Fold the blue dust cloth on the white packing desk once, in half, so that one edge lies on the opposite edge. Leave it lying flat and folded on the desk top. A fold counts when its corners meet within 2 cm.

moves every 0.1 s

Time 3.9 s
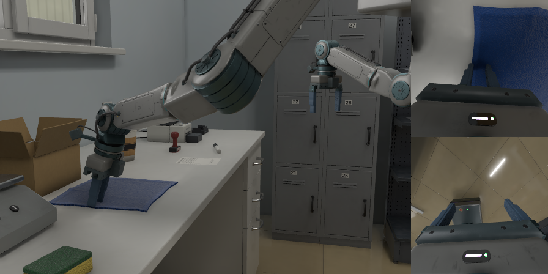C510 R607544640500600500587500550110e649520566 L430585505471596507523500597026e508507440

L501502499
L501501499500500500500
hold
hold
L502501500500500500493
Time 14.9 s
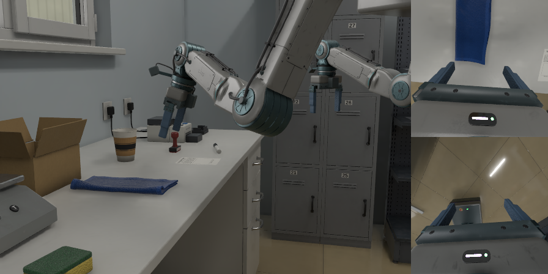C510 R606544640500600500587500550110e649520566 L473548546472596507523500597110e527523465

hold
hold
hold
hold
hold
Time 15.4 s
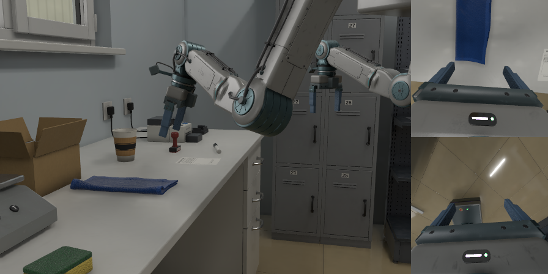C510 R606544640500600500587500550110e649520566 L473548546472596507523500597110e527523465

hold
hold
hold
hold
hold
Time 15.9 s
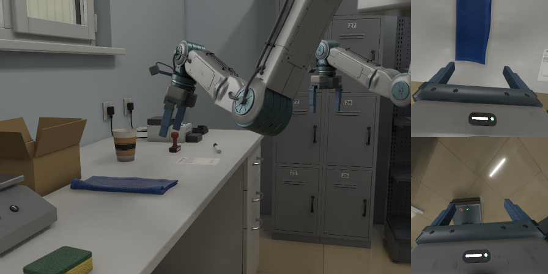C510 R606544640500600500587500550110e649520566 L473548546472596507523500597110e527523465

done
